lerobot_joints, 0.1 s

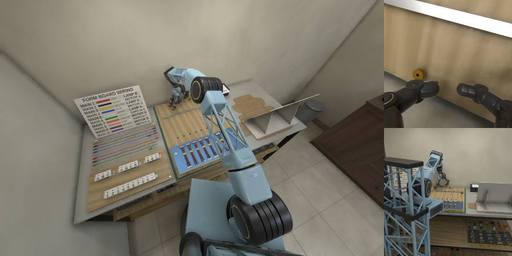R joints -24 70 18 47 -36 69 -89, 889 396 43, 14 -24 -96, -67 70 -27, 27, tips 0 -26 158, 30 125 157, 0 24 160, -30 127 155. Torso joints 488. Base. Head 7 54. Camera 13 212 828, 59 7 -81, 12 -99 0
{"j1.pos": -23.6, "j2.pos": 69.5, "j3.pos": 18.0, "j4.pos": 47.0, "j5.pos": -35.8, "j6.pos": 68.6, "j7.pos": -88.6, "grip.pos": 18, "thumb_x.pos": 0.0, "thumb_y.pos": -26.0, "thumb_z.pos": 157.7, "index_x.pos": 30.3, "index_y.pos": 125.1, "index_z.pos": 156.6, "middle_x.pos": 0.0, "middle_y.pos": 24.3, "middle_z.pos": 159.7, "ring_x.pos": -30.3, "ring_y.pos": 127.0, "ring_z.pos": 154.7, "t1.pos": 487.7, "forward.pos": 0.0, "left.pos": 0.0, "turn_left.pos": 0.0, "pan.pos": 6.8, "tilt.pos": 53.7}

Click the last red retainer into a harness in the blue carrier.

{"j1.pos": -23.5, "j2.pos": 68.9, "j3.pos": 18.0, "j4.pos": 48.0, "j5.pos": -35.8, "j6.pos": 68.4, "j7.pos": -88.3, "grip.pos": 18, "thumb_x.pos": 0.0, "thumb_y.pos": -26.8, "thumb_z.pos": 158.5, "index_x.pos": 30.3, "index_y.pos": 125.2, "index_z.pos": 156.5, "middle_x.pos": 0.0, "middle_y.pos": 23.8, "middle_z.pos": 160.2, "ring_x.pos": -30.3, "ring_y.pos": 132.0, "ring_z.pos": 147.7, "t1.pos": 487.7, "forward.pos": 0.1, "left.pos": 0.0, "turn_left.pos": 0.0, "pan.pos": 6.7, "tilt.pos": 53.7}
